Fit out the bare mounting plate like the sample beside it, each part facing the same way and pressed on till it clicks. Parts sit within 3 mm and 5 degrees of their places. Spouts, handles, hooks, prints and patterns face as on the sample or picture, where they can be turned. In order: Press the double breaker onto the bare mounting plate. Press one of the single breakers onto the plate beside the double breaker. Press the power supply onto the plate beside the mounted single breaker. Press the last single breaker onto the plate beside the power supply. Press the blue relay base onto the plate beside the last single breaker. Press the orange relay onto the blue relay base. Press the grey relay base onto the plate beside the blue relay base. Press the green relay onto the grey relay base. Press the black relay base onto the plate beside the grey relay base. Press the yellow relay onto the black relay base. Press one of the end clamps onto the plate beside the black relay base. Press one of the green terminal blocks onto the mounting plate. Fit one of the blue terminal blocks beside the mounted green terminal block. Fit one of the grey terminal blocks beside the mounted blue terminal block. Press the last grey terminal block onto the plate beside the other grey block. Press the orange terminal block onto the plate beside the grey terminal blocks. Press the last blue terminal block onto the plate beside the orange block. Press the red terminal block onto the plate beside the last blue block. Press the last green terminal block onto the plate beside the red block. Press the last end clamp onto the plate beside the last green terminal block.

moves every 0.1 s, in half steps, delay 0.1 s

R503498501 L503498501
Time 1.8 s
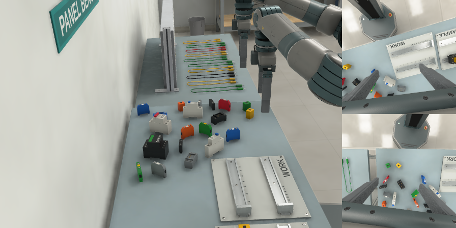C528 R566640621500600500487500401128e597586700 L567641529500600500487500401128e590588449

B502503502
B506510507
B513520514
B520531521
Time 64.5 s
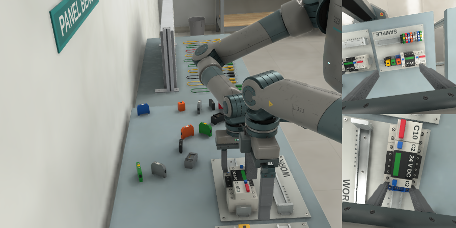C528 R544702510500600496400500500061e530626596 L542649424500600500500500400128e592572356

hold
R499500504500500500515
R499498504
R499494504
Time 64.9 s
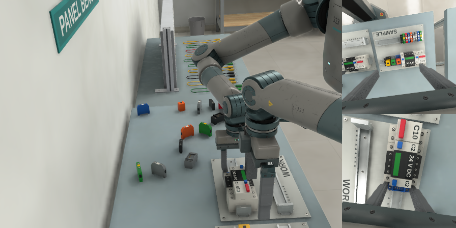C528 R543702510501600497400501500076e530626596 L542649424500600500500500400128e592572356

R503488503
R503472503
R503456503
R497444511
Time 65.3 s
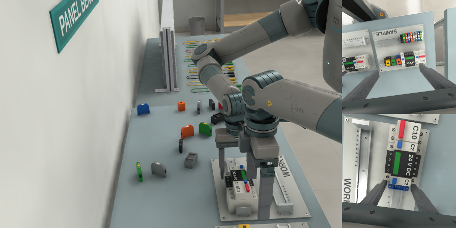C528 R543698510500600496400500500076e529625596 L542649424500600500500500400128e592572356

R494444527501498502500
R483452564503496501500
R469464602503492501500e512448599
R460478639502490499500e531440639
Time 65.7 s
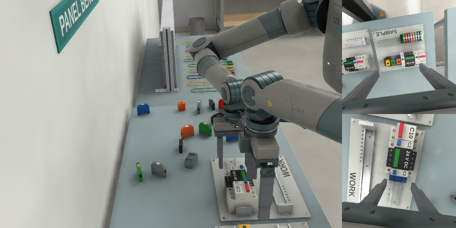C528 R541691518500600497400500498076e528618604 L542649424500600500500500400128e592572356

R452486660500488500500
R451490671500486500500
R448492674502486499500
R448492674502486499500
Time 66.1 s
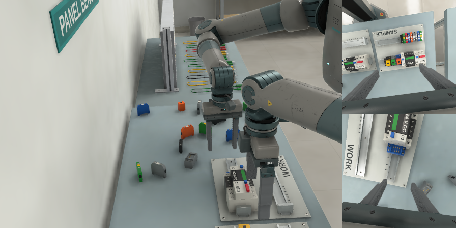C528 R533689544500600497400500491076e538608629 L542648424500600500500500400128e592572356

R448494674502488499500e593438630
R448494674503488501500e596438617
R448496674503486501500e596440604
R448496674503486501500e593448588
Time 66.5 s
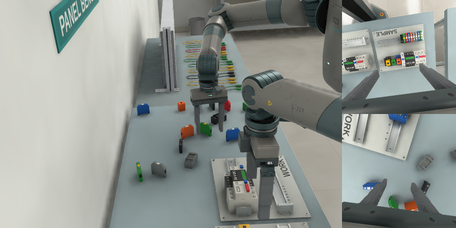C528 R524688571500600498401500484076e554598650 L542648424500600500500500400128e592572356

R450496673502486499500e589456575
R450496673503486501500e580458561
R448496674503486501500
R447496672501486502500
